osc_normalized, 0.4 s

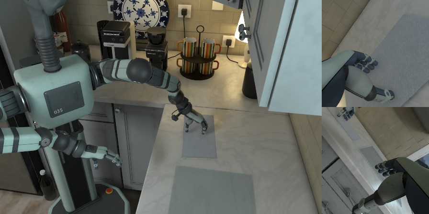R 394 35 1027, 21 28 -94, 55 76 34, 81, tips 13 -10 103, 18 89 104, 3 90 105, -11 90 102. L 385 480 959, 0 -2 -100, -66 -75 1, 62, tips 12 -2 104, 18 -76 105, 3 -76 105, -10 -77 102. Camera 1119 -231 1845, -66 46 -59, 58 82 0

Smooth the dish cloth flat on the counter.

[0.000, 0.000, 0.000, 0.000, 0.000, 0.000, -1.00, 0.000, 0.000, 0.000, 0.000, 0.000, 0.000, 0.000, 0.000, 0.000, 0.000, 0.000, 0.000, -0.021, -0.008, -0.058, 0.001, 0.005, 0.032, -0.52, 0.000, 0.000, 0.000, 0.000, 0.000, 0.000, 0.000, 0.000, 0.000, 0.000, 0.000, 0.000]
